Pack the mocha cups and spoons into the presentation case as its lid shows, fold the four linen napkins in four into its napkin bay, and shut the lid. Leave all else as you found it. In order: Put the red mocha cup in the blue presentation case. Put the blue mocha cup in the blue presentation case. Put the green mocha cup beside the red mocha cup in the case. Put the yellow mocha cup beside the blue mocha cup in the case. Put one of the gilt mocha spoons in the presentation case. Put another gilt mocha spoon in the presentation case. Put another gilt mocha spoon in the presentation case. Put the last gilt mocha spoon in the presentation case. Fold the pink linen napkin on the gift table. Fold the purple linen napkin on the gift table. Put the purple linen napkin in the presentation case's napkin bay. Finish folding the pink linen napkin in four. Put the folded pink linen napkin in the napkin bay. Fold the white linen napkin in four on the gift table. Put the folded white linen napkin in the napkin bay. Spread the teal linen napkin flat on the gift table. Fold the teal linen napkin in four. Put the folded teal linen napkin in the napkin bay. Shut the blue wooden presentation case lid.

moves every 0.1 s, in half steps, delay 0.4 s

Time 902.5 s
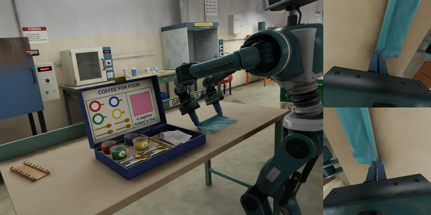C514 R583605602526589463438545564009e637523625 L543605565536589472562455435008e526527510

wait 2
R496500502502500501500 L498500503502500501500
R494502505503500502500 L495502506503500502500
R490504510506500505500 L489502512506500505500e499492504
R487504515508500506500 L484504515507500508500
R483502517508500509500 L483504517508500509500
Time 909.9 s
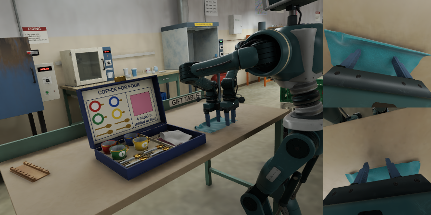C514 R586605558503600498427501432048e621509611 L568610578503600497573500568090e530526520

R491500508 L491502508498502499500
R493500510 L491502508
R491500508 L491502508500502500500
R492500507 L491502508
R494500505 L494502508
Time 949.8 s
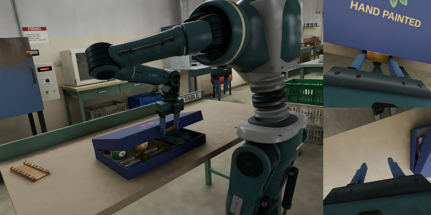C514 R574559553500600500421500439060e642482578 L503579479492599511577499563060e460502419

L500520497e500504507
L501528496e501508508
L502532494e502514507
L501534496e501514508
L501532496e503516510
L500530497
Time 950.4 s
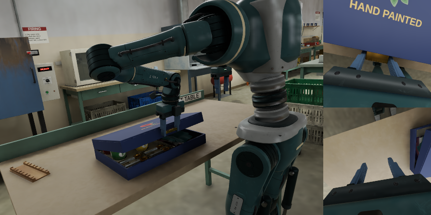C514 R574559553500600500421500439060e642482578 L504581478492599511577499563060e461503419

L500526497
L500524497
L498522499
L498520499
L498516499
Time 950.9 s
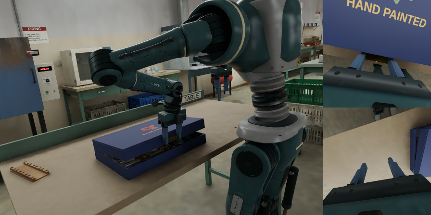C514 R574559553500600500421500439060e641482578 L505589477492599511577499563060e461507420

L497514500
L497512500
L497508500
L497506500
L497506500
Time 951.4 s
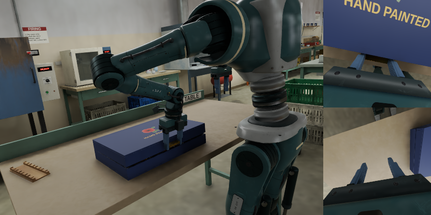C514 R574559553500600500421500439060e642482578 L505595477492599511577499563060e462510421

hold
hold
L497504500499500502520
L497502500499500502530
hold
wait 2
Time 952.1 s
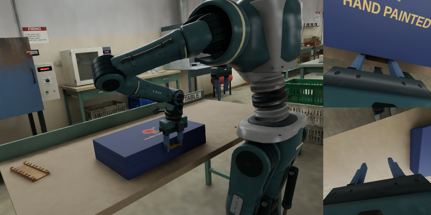C514 R574559553500600500421500439060e642482578 L506596476492599511577499563060e462510421

hold
hold
L501492498
L501480498498500499500
L501464498497500498500
L501450498497500498500e494470498
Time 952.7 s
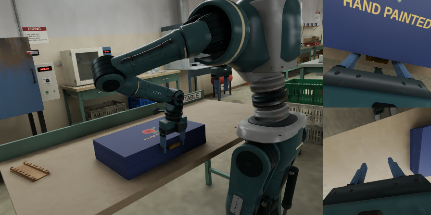C514 R574559553500600500421500439060e642482578 L505597477492599510577500563090e462511421

L502442497495500496500
L500440497495498496510
L496440499494500495500
L493440502495500494500
L489440504495500494500
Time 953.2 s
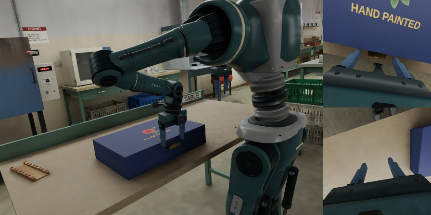C514 R574559553500600500421500439060e642482578 L505588476493599508577500563090e461507420

L486440505494500495500
L485440504494500495500e499464494
L482442504495500496505e498462489
L480444503497500498500
L477444501
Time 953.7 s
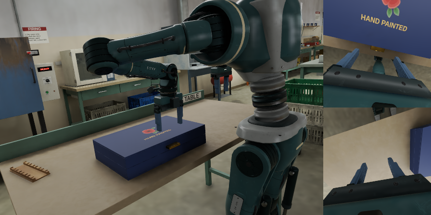C514 R574559553500600500421500439060e642482578 L504572476498600503577500564100e460498417

L477446501
L477450501
L482462501
L487476500
L494488501
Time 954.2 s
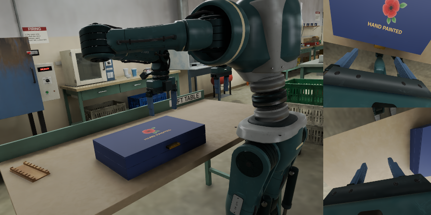C514 R574559553500600500421500439060e642482578 L498557477499600500577500564105e460490414

hold
L500500500
hold
L500500500501500498500
hold
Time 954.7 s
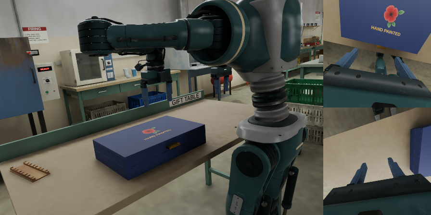C514 R574559553500600500421500439060e642482578 L495549477499600500577501564105e461487410

L500500500
hold
hold
hold
hold
hold
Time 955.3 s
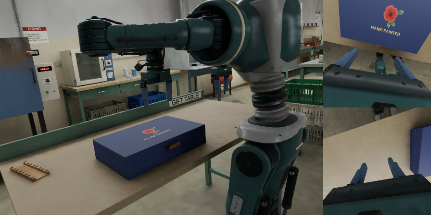C514 R574559553500600500421500439060e642482578 L495549477500600500577500564105e461487410

hold
hold
hold
hold
hold
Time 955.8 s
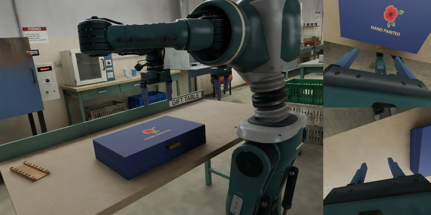C514 R574559553500600500421500439060e642482578 L495549477500600500577500564105e461487410

done
